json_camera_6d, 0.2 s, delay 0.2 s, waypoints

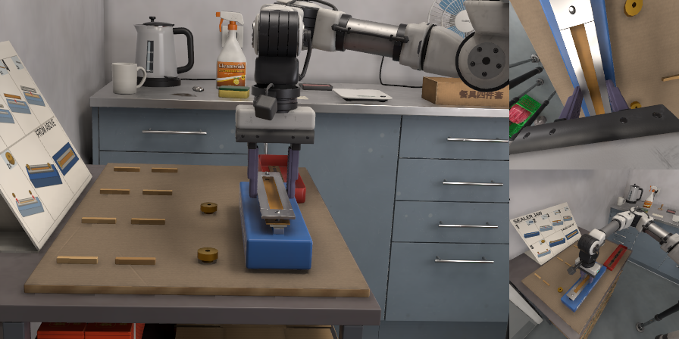R 25 29 1031, -3 97 23, -100 -2 -5, 44. Base. Camera 349, 4 -97 -23
{"arm": {"position": [0.025, 0.029, 1.031], "rotation": [0.048, 0.229, -0.972, -0.998, -0.021, -0.054], "gripper": 0.044}, "base": [0.000, 0.000, 0.000]}

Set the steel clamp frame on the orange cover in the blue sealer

{"arm": {"position": [0.025, 0.034, 1.032], "rotation": [0.052, 0.229, -0.972, -0.998, -0.017, -0.058], "gripper": 0.037}, "base": [0.000, 0.000, 0.000]}
